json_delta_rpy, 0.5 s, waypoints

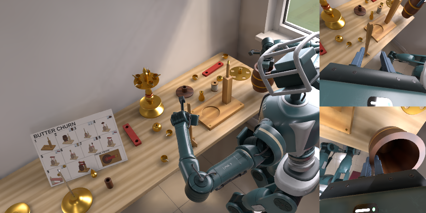R 340 -381 963, 0 0 -100, 37 -93 0, 10. L 406 208 1073, 29 -64 -71, -91 -42 1, 46. Base. Camera -247 968 2141, 54 -48 -70, -74 -66 -11

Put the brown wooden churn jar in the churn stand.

{"right": {"position": {"x": -28.8, "y": 154.5, "z": 58.3}, "rotation": {"roll": -0.1, "pitch": 0.2, "yaw": 4.6}, "grip": 0.00}, "left": {"position": {"x": -0.2, "y": 0.2, "z": 0.0}}, "base": {"forward": 0.0, "left": 0.1, "turn_left": 0.0}}
